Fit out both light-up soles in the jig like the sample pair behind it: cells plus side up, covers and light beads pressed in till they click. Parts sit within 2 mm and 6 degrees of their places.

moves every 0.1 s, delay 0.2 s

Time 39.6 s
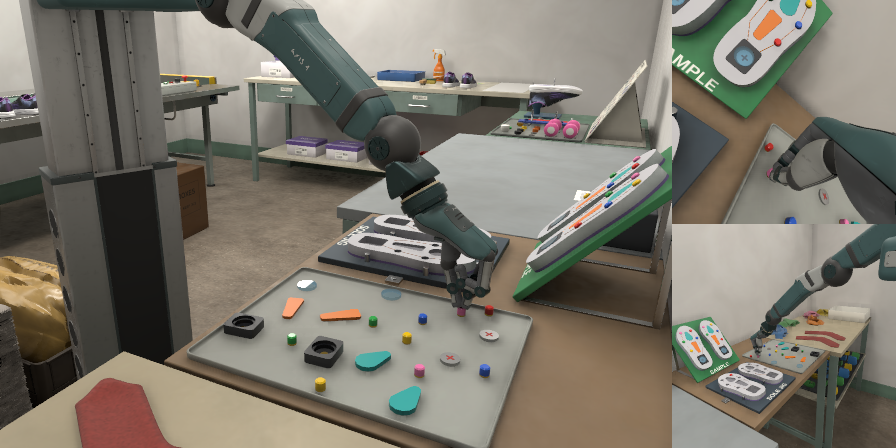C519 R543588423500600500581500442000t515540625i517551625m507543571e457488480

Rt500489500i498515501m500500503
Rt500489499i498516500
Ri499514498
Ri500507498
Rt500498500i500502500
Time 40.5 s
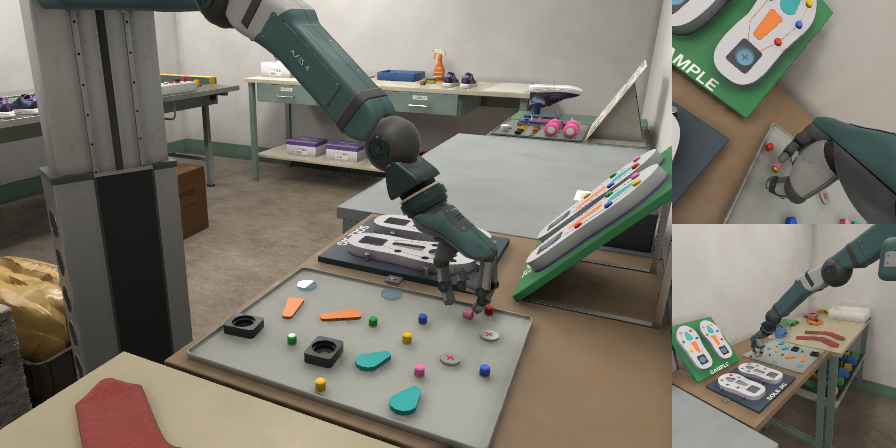C519 R543588423500600500581500442013t515527624i515567625m507543574e457488480

R500492500
R500488500
R499487500
R500490500
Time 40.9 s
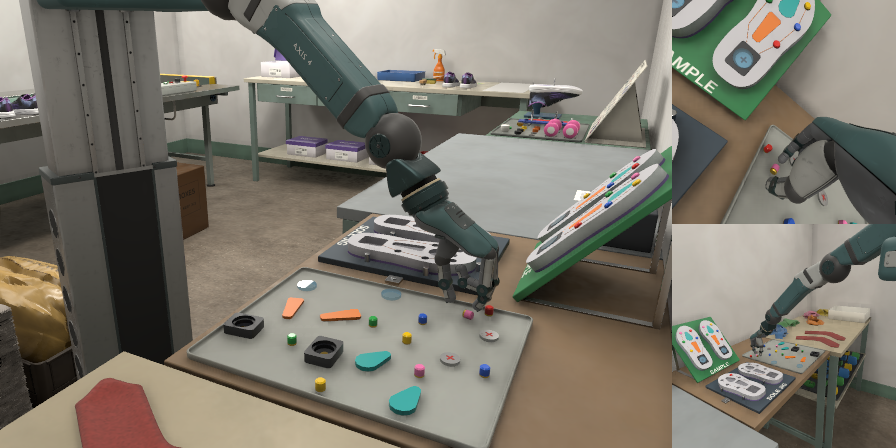C519 R543586423500600500581500442013t515527624i515567625m507543574e461479477

hold
hold
hold
hold
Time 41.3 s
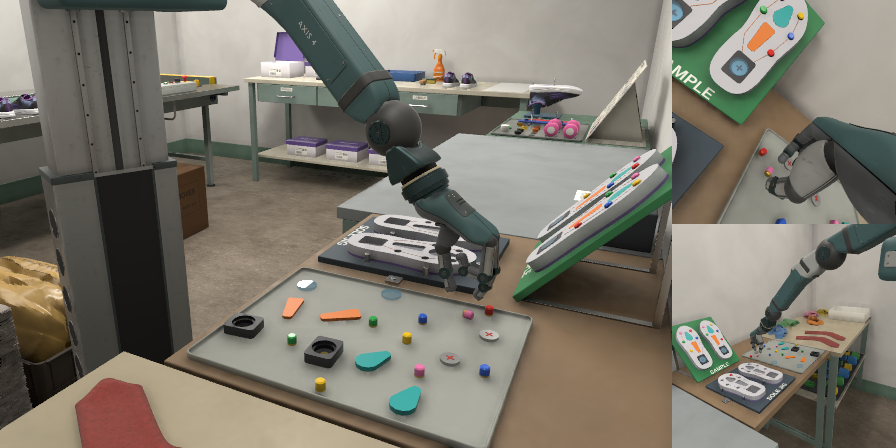C519 R543583423500600500581500442013t515527624i515567625m507543574e462475476

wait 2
Re502496498
Re504494497
Re505492496
R500499500e504493497
Re508488494
Re507489495
Re505492496
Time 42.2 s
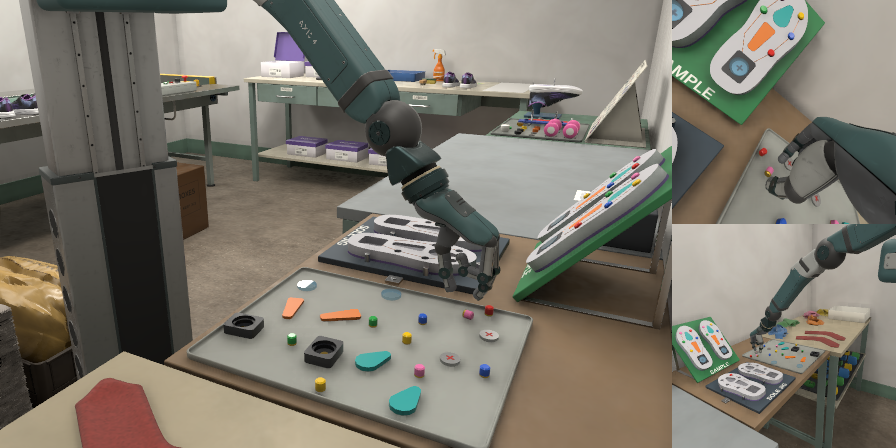C519 R543583423500600500581500442013t515527624i515567625m507543574e463473476

Re505494497
Re505493497
Re505493496
Re505493496
Re505493496
Re505493496
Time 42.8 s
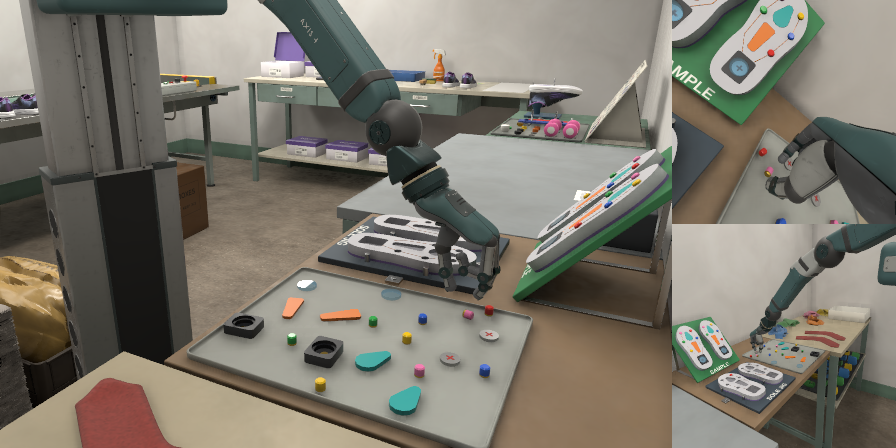C519 R543583423500600500581500442013t515527624i515567625m507543574e463473476

Re505493496
Re505493496
Re505493496
Re505493496
Re505493496
Re505493496
Re505493496
Re505493496
Re505493496
Re505493496
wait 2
R502489499t500487500i500512500
R504476497499500499500t500476500i500524500
R506460495499500498500t500466499i500533499
R507452494499500498500t500474499i500526498
R508446493499500498500t500484499
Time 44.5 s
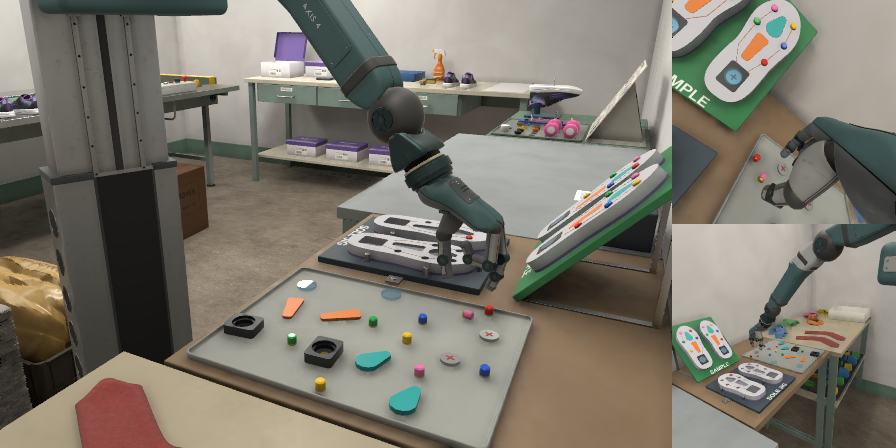C519 R545574422501600499581498442046t515506625i515590626m507543574e465463474

R508446493499500499500i500505499
R508446493499500499500i500501500
R509446493499500498500
R509446494499500498500
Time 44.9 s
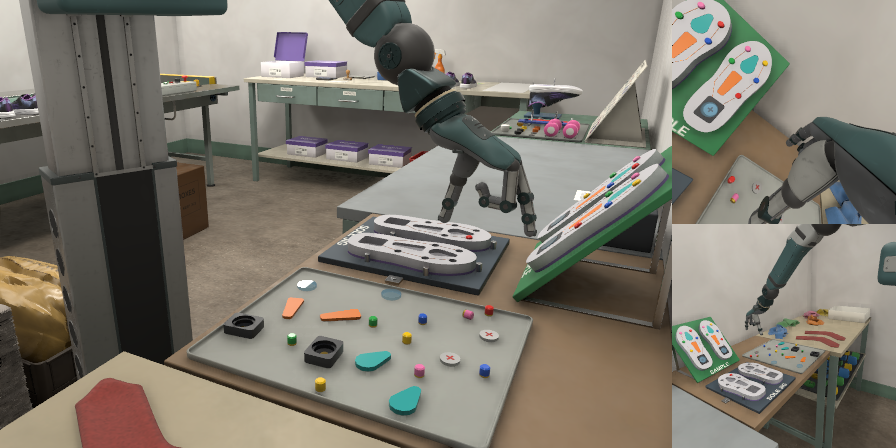C519 R548552419504600497581495442069t515490624i515604624m507543574e466444473

R509446494499500498500
R508446493499500498500
R508446493499500498500
R509445493499500498500
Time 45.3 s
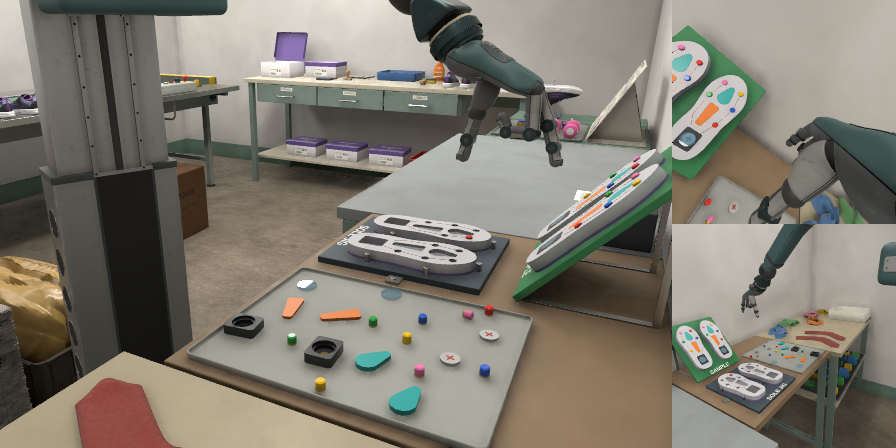C519 R552530416507600495581491442068t515490624i515604624m507543574e464429475

R508448494499500499500
R507457495499500499500
R505468496499500499500
R503483497
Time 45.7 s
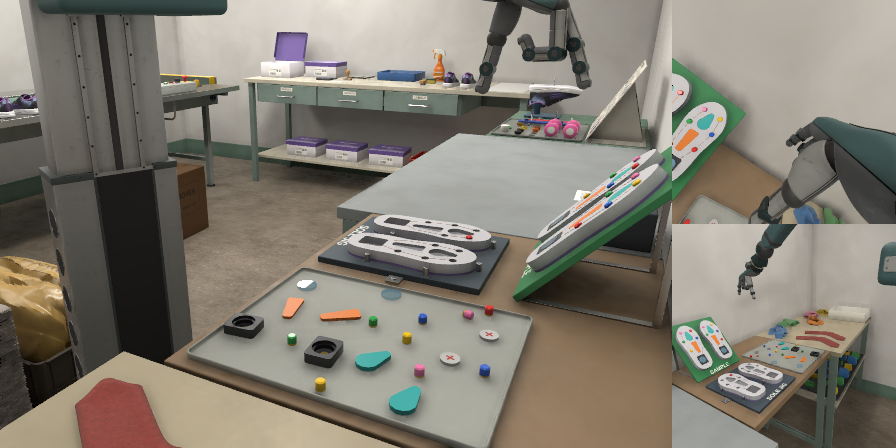C519 R555509414509599493581489442068t515490624i515604624m507543574e462419476

R501493499
hold
R500500500
hold
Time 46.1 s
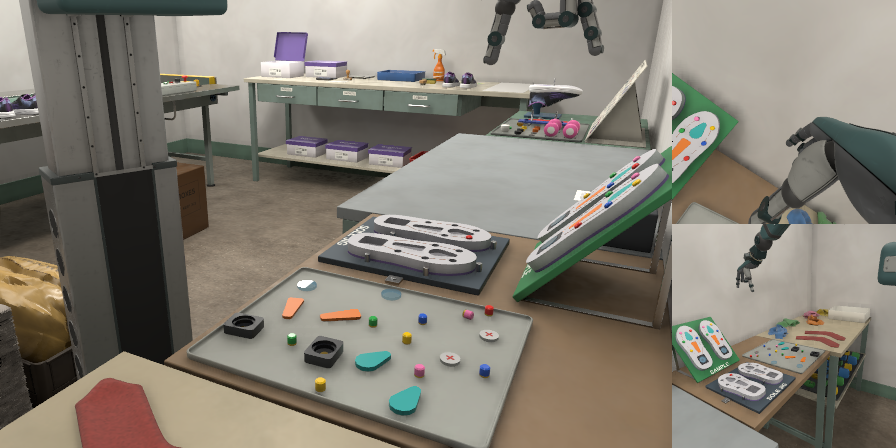C519 R556505413510599493580488442068t515490624i515604624m507543574e461417477

R500502500
R500505500e500505500
R500510500e500510500
R500514500e500514500
R500517500e500517500
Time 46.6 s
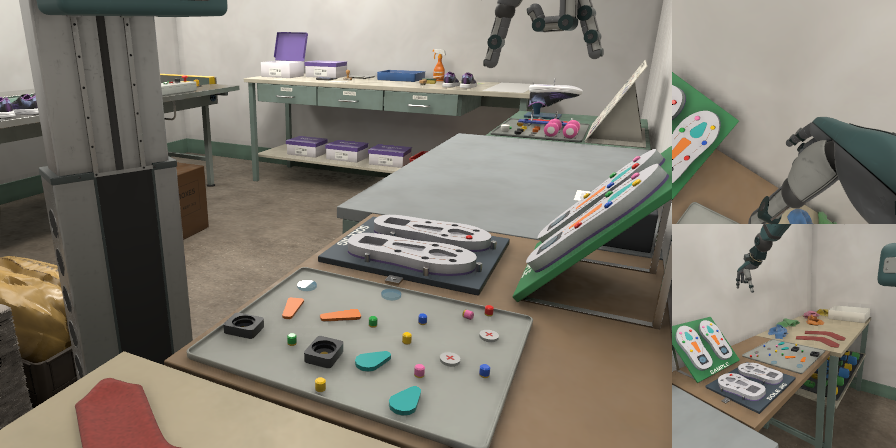C519 R556507413510599493580488442068t515490624i515604624m507543574e461419477

R500521500e500521500
R500525500e500524500
R500526500e501525499
R500525500e500523500
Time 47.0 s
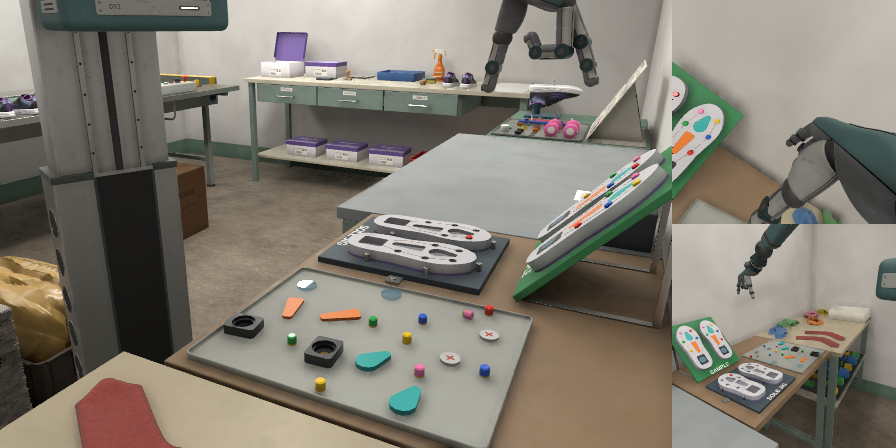C519 R556516413510599493581488442068t515490624i515604624m507543574e461428477

R500522500e500522500
R499521500e500521500
R499521500e500521500
R500521500e500521500
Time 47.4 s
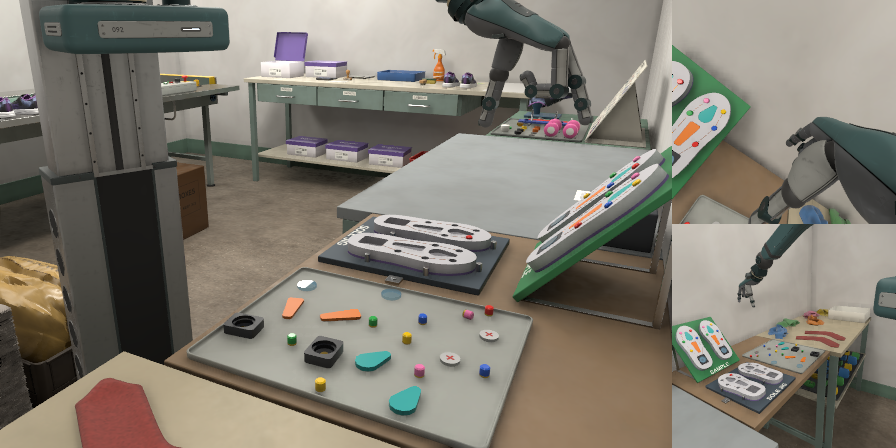C519 R556525413510599493580488442068t515490624i515604624m507543574e462437477

R500520500e500521500
R500521500e500521500
R500521500e500521500
R500520500e500521500
